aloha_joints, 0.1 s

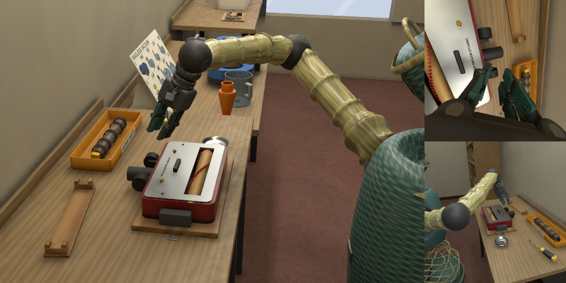R joints 126 54 80 114 95 86 -4, 708 -235 132, 42 0 -91, 81 -46 37, 26. Torso joints 404. Camera 432 1051 744, 9 -89 -44, -99 -11 2
[2.191, 0.950, 1.388, 1.985, 1.661, 1.504, -0.075, 0.23, 0.404]

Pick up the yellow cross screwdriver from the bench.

[2.201, 1.076, 1.363, 2.090, 1.395, 1.410, 0.195, 0.50, 0.404]
